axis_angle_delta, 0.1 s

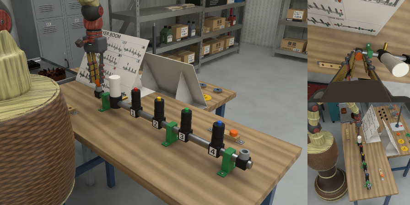R 419 276 129, -1 -1 -100, 40 -92 0, 26. Base. Camera -4 -799 558, 50 75 -43, 83 -55 0

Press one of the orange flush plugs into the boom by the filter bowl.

position: 0.0 -0.1 -0.3; rotation: 0.02 -0.01 1.00 18.0; gripper: 0.0
base: 0.0 0.0 0.0
